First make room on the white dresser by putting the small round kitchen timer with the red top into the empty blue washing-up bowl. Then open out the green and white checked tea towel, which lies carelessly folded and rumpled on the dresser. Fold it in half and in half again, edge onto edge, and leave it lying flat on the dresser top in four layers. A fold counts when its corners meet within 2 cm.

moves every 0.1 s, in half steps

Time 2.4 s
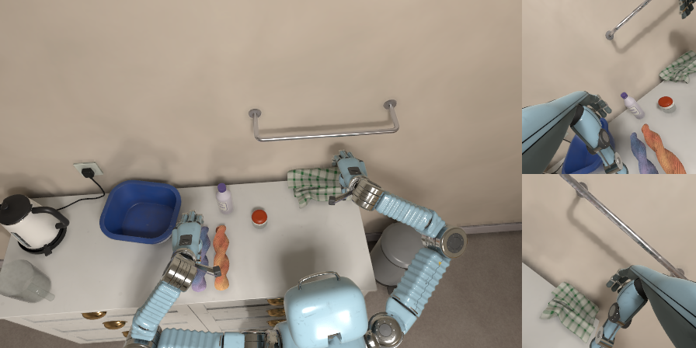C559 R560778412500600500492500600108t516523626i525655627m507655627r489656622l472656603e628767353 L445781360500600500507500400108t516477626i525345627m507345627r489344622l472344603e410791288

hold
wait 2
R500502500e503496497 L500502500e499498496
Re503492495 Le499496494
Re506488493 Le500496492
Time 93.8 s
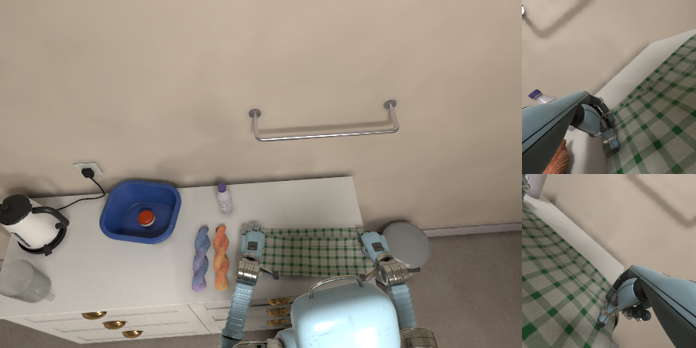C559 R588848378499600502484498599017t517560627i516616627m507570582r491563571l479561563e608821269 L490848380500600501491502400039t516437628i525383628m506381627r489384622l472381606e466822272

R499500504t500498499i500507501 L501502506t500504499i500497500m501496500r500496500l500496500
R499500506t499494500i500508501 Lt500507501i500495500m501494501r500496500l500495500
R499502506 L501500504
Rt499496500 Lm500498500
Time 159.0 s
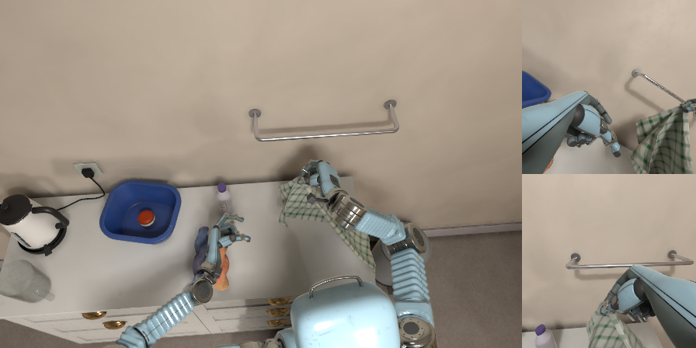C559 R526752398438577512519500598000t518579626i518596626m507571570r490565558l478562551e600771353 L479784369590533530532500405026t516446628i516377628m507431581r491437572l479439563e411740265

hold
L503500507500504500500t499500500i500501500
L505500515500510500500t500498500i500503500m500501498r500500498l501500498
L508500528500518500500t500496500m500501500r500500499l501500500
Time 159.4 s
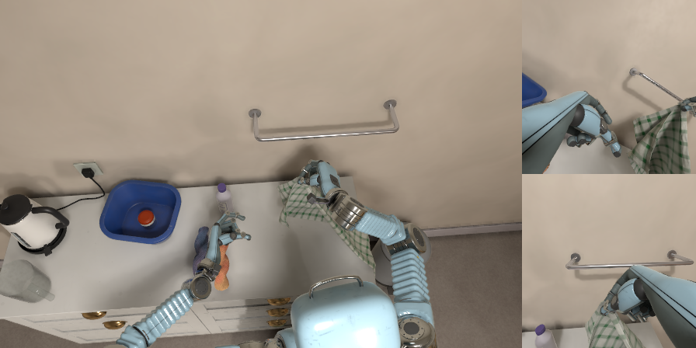C559 R526752398438577512519500598000t518579626i518596626m507571570r490565558l478562551e600771353 L480784372591533525527500404025t516446628i516379628m507431581r491437571l479439562e411742266

L511498541500524502500t500498500m500501499l501500500
L514496550500530502500t500497500m501501501r500500501
L514498556500534502500t499500500i500502500m501501499r500500499
L514500556502534502500t499498500i500499500m500500501r500500501
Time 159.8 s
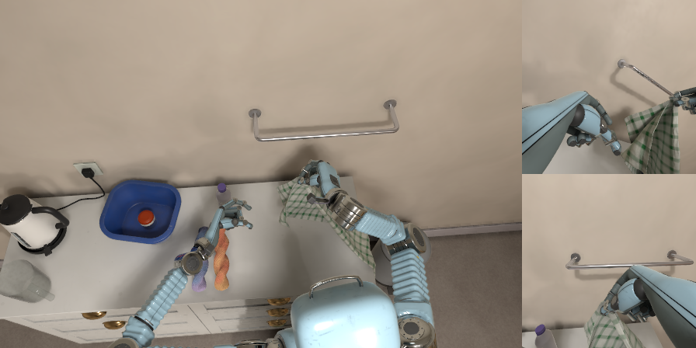C559 R526752398438578512519500598000t518579626i518596626m507571570r490565558l478562551e600771353 L483784382594534503503500400022t517444628i516381628m507431581r491437571l480439562e412760272

L516498557502534502500t499499500i500502500m500501499r500500499l500500499
L518498557500534502500m500501496r500500497l500500497
L520498558500534502500r500501496
L520498558502534502500i500498500m500500501r499500501l501500502
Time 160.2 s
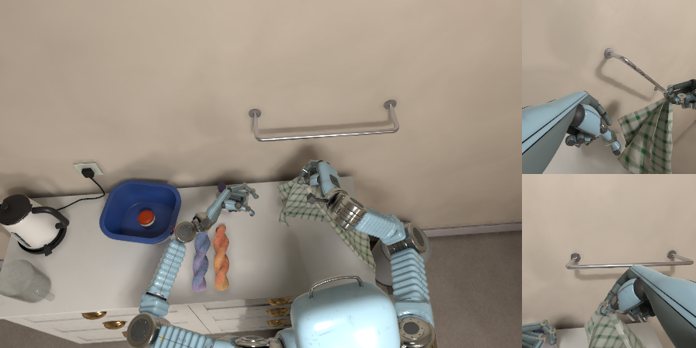C559 R526752398438578512519500598000t518579626i518596626m507571570r490565558l478562551e600771353 L487783394591534478477500403021t517444628i516382628m507431580r491438568l479439560e419775291

L520498558502534502500l501500502
L521498556502534502500r500499502l501500502
L521498554501534504500r500499501l501500501
L526498551499534504500
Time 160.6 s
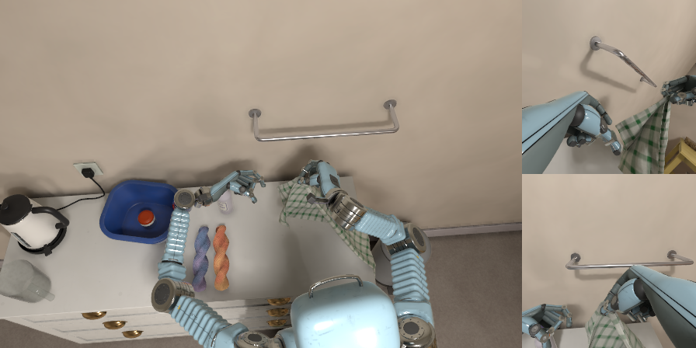C559 R526752398438578512519500598000t518579626i518596626m507571570r490565558l478562551e600771353 L491783405582536455451500413022t517443628i516380628m507430581r491437571l479440562e432776316

L531500548500532502500
L542500540502528502500
L548502531502524502500
L546504516500518502500
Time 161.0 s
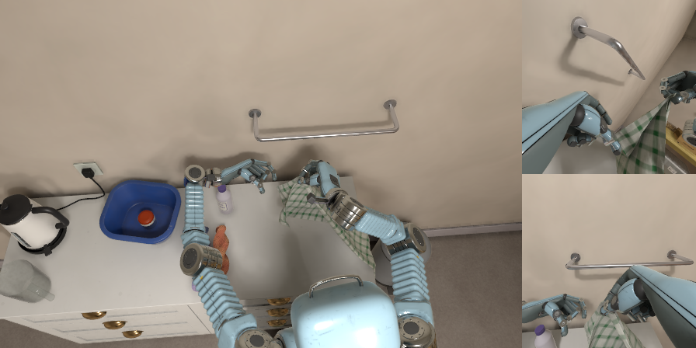C559 R526752398438578512519500598000t518579626i518596626m507571570r490565558l478562551e600771353 L500783412570536438434500425022t517443628i516380628m507430581r491437572l479439563e451767338

L538508502500510502500
L529512490
L525514481500500502500
L521512480
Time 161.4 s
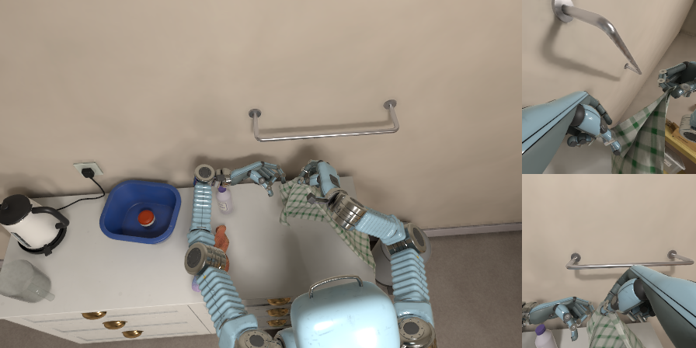C559 R526752398438577512519500598000t518579626i518596626m507571570r490565558l478562551e600771353 L506786410567537436431499427022t517443628i516380628m507430581r491437572l479439563e454769339

L516508483e478518481
L510504490e486508489
Le495502495
hold
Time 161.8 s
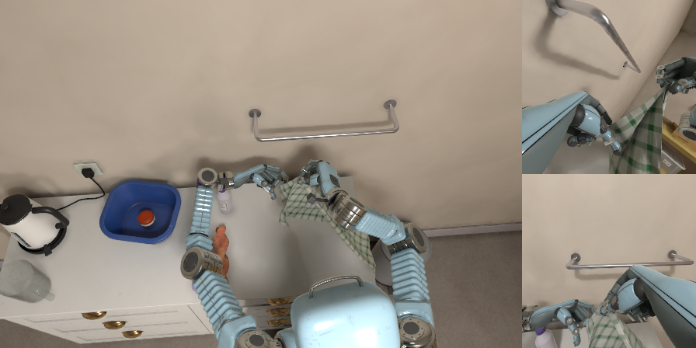C559 R526752398438577512519500598000t518579626i518596626m507571570r490565558l478562551e600771353 L508787408568537436432499427022t517443628i516380628m507430581r491437572l479439563e451772336

hold
L498500498
Lt500501500i500501500
Lt500497499i500505500
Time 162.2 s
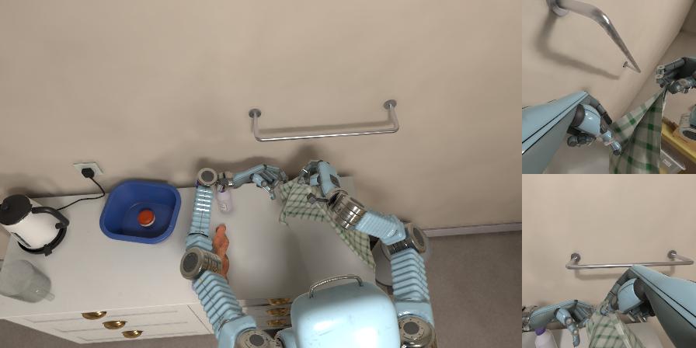C559 R526752398438577512519500598000t518579626i518596626m507571570r490565558l478562551e600771353 L508787407568537436432499427022t517444628i516380628m507430581r491437572l479439563e450772336

Lt499497499
Lt499496499i500505500
Lt499495500i500505500
Lt499495500i500505500
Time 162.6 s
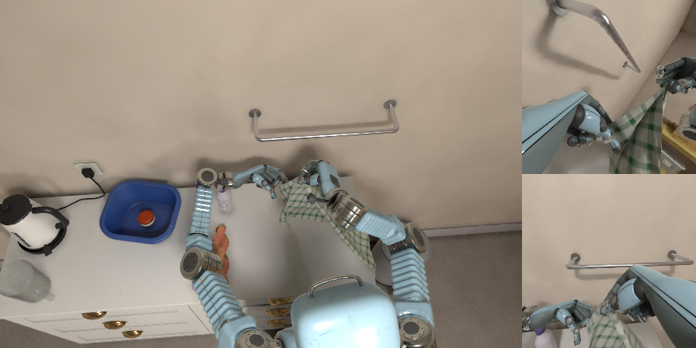C559 R526752398438577512519500598000t518579626i518596626m507571570r490565558l478562551e600771353 L508787407568537436432499427015t517440627i516387628m507430581r491437572l479439563e451772336

Li500505500
Lt499497499i500505500
Lt499497499i500505500
Li500505500
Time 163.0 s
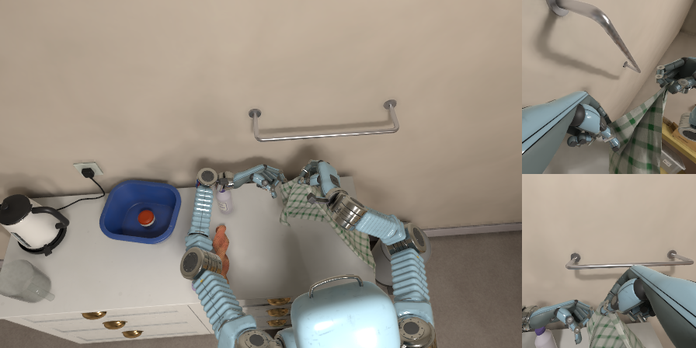C559 R526752398438577512519500598000t518579626i518596626m507571570r490565558l478562551e600771353 L508787407568537436432499427009t517437627i516393628m507430581r491437572l479439563e451772336

Lt499495499i500505500
Li500505500
Lt499495500i500505500
Lt499495501i500505499
L500500500t500494500i501505500
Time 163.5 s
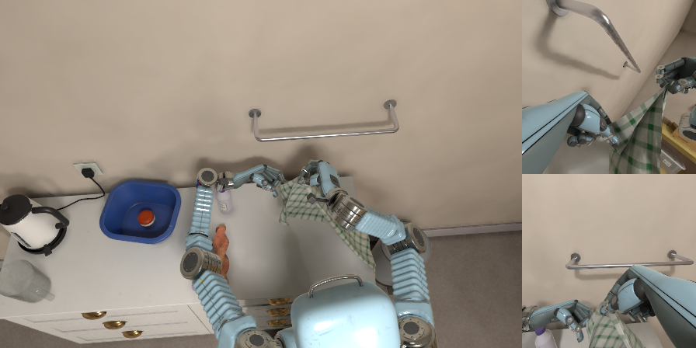C559 R526752398438577512519500598000t518579626i518596626m507571570r490565558l478562551e600771353 L508787407568537436432499427000t517430627i517397627m507431582r491437572l479439563e451772336

Lt499494499i500505500
Li501505500
Lt499497499i500505500
Li501506500
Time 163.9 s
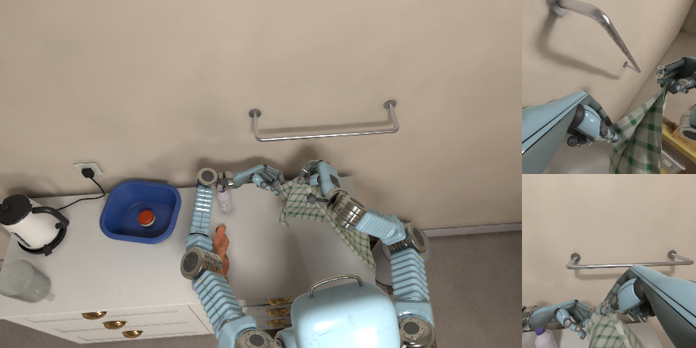C559 R526752398438577512519500598000t518579626i518596626m507571570r490565558l478562551e600771353 L508787408568537436432499427000t518424626i517401628m506432582r491437572l479439563e451772336

Lt499497500m500499500
Li501505499
Lt499496500
Lt499500500i501503500m499501500
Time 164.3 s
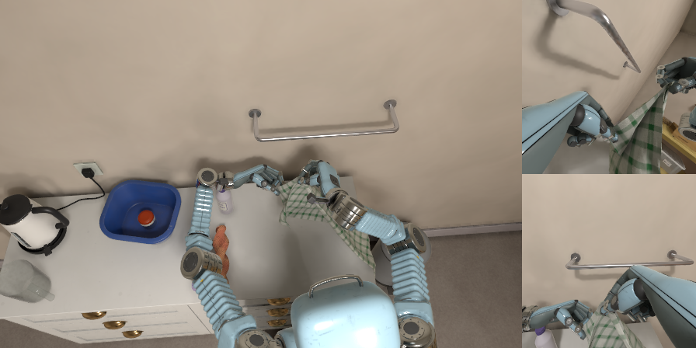C559 R526752398438577512519500598000t518579626i518596626m507571570r490565558l478562551e600771353 L508787408568537436432499427000t518423627i519405627m506430582r491437572l479439563e451772336

Lt499492497i501505500m500501500
hold
Lt499493498i500505500
Li500506498m501501499r500500499l501500499
Lt499488496i501513495m501501496r500500496l501500497
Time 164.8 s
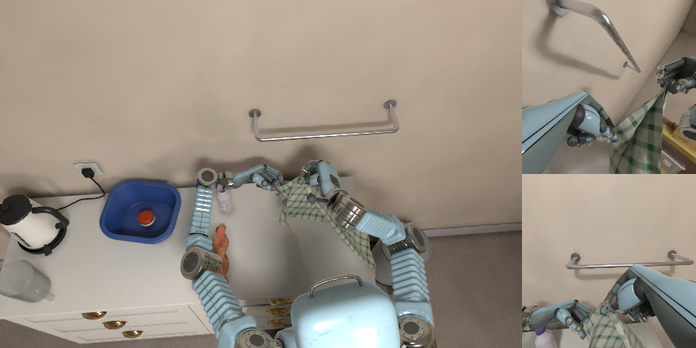C559 R526752398438577512519500598000t518579626i518596626m507571570r490565558l478562551e600771353 L508787408568537436432499427000t518422627i519406628m507429581r491437571l480439562e451772336

Lt500481492i503520491l501500496
L499496496502500500500t501480492i504521491m500501496r500500496
R500500498 L498492491505498503500i504521491m500501496r500500496l501500496
R502500492 L491484484513496507500t501481492r499500496
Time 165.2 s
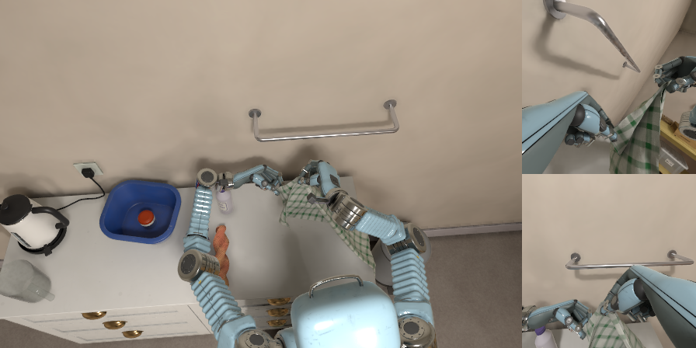C559 R526752398438577512519500598000t518579626i518596626m507571570r490565558l478562551e600771353 L508786407568540438432500426000t517421626i518406628m507428580r491438566l480439557e449772335

R503500488 L485474474520494511500m500501496r499500496l501500497
R503500486 L483466466528494514500r499500496l500500497
R505502485e511496498 L482464461529492517500l500500497
R505502485e518490500 L482462461529492517500r500500496l500500497
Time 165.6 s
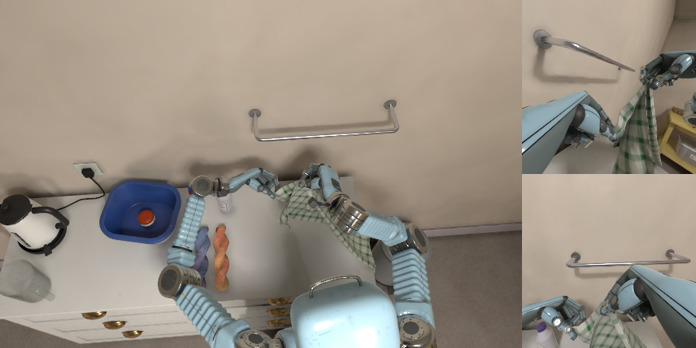C559 R527753395438577512519500598000t518579626i518596626m507571570r490565558l478562551e601771352 L504780400565559452436508423000t517421626i518406628m506428580r491438562l479439554e436772324

R505502485e516488500 L484462460531492517500r500499497l500499497
R503500484e514488501 L486462462531492517500
R503500484e514486501 L487460464531494517500r499498498
R506500483500498500500e519490498 L491452465529494517500
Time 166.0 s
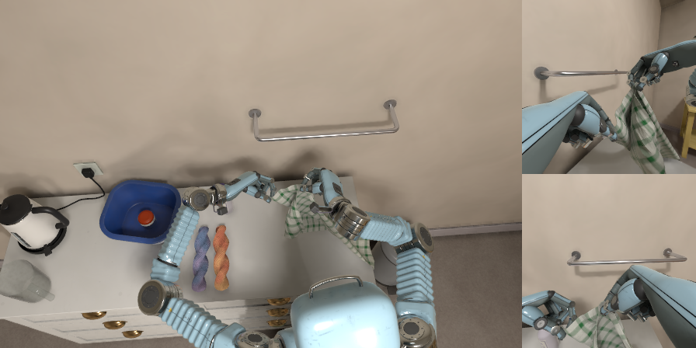C559 R528753391438577512519500598000t518579626i518596626m507571570r490565558l478562551e605769352 L500772393558577472439518423000t517421626i518406628m506428580r490437559l478438551e425767313

R508498483500492502500e526494493 L493442466529492517500r499498499
R506498483499488504500e531502490 L498430465529492517500r500498499l501500499
R506498483501484504500 L503420466529494517500
R508498483501480506500 L506414471530494515500
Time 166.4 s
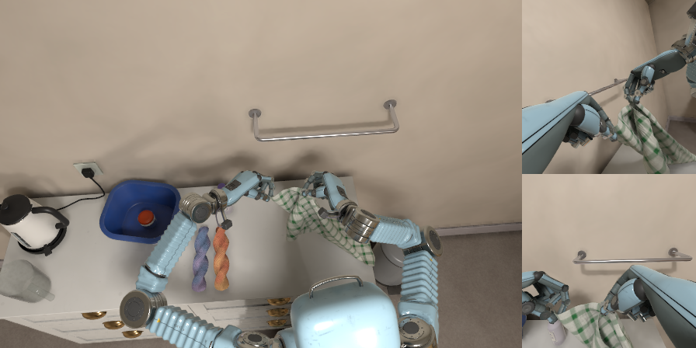C559 R529753388435576506509500600000t518579626i518596626m507571570r490565558l478562551e611769350 L500757387548588494441527424000t517421626i518406628m506428580r490435558l478438551e418757304

R508496483499480506500 L509414475530492515500e483438476
R508496483499480504500 L511412476529492517500e488436481
R508496483501480504500 L512412474529494517500e492440482
R506496483501482506500 L509416475528494514500
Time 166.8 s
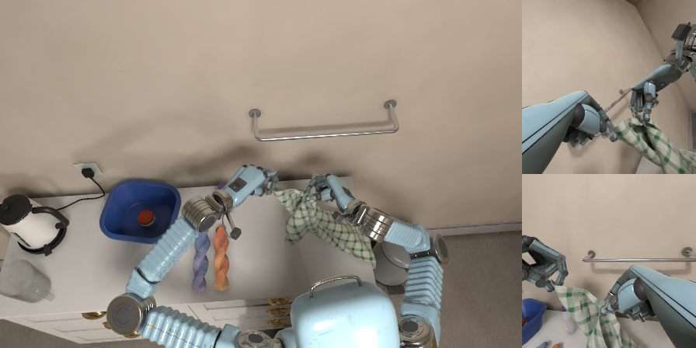C559 R530752383432573496494500600000t518579626i518596626m507571570r490565558l478562551e616773346 L501738383536592517441537428000t517421626i518406628m506428580r491435557l478438551e415743299

R505496485499484506500 L509422477526494514500
R505498489499486504500 L508438481520494511500
R504498493500490502500 L506460489515496507500
L503478495
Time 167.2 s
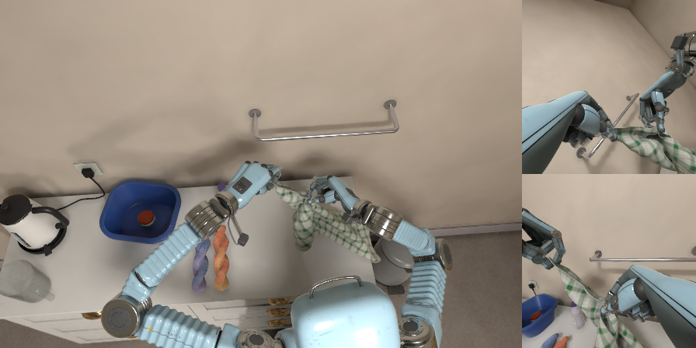C559 R531751381431571489485500599000t518579626i518596626m507571570r490565558l478562551e619775344 L503726380528591531441542431000t517421626i518406628m506428580r491435557l478438551e415735297

L500492498502500500500
L498498500
hold
hold
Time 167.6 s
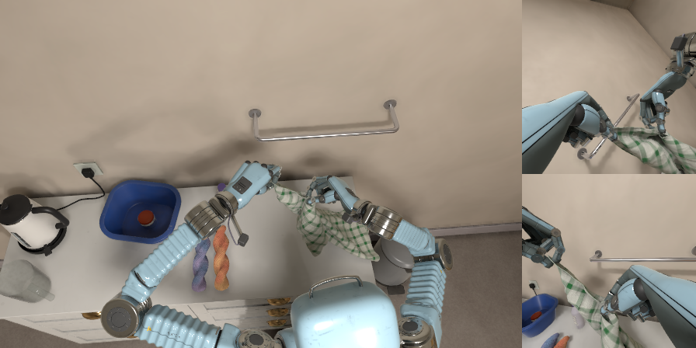C559 R531751381431571489485501599000t518579626i518596626m507571570r490565558l478562551e620775344 L502726380528591531441542431000t517421626i518406628m506428580r491435557l478438551e415735297

hold
hold
hold
hold
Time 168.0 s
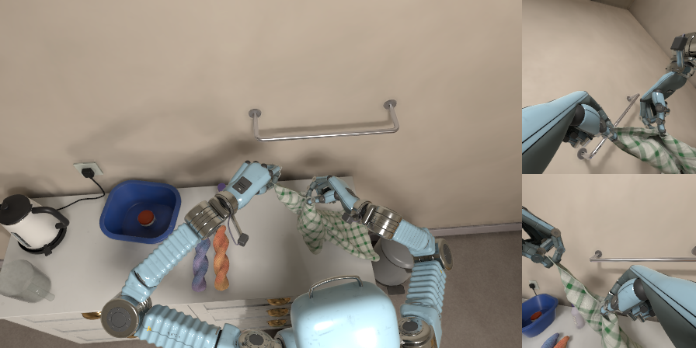C559 R531751381431571489485501599000t518579626i518596626m507571570r490565558l478562551e619775344 L502726380528591531441542431000t517421626i518406628m506428580r491435557l478438551e415735297

hold
hold
hold
hold
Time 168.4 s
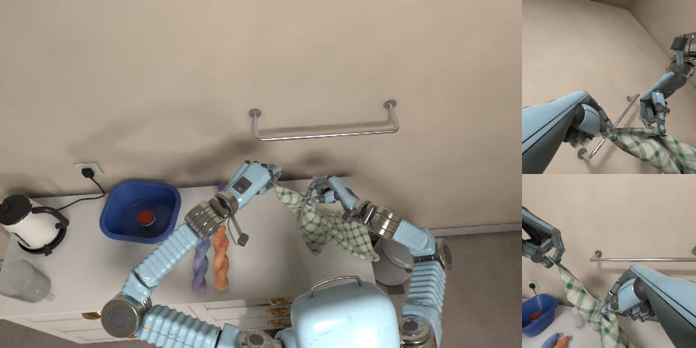C559 R531751381431571489485501599000t518579626i518596626m507571570r490565558l478562551e619775344 L502726380528591531441542431000t517421626i518406628m506428580r491435557l478438551e415735297

hold
hold
hold
hold
hold
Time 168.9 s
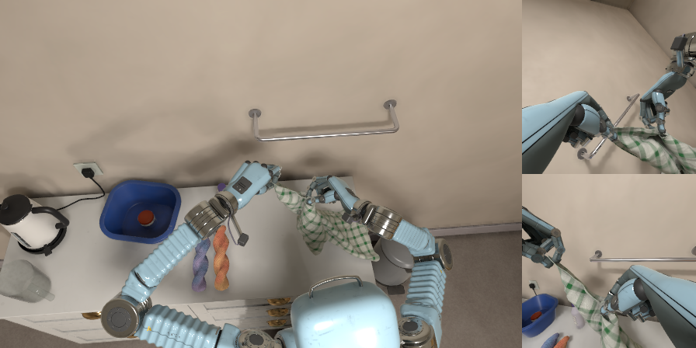C559 R531751381431571489485501599000t518579626i518596626m507571570r490565558l478562551e619775344 L502726380528591531441542431000t517421626i518406628m506428580r491435557l478438551e415735297

hold
hold
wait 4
R500500498502500500500t500515494m500499498
Rt499508497i501493498m500498500r500500502l501500502
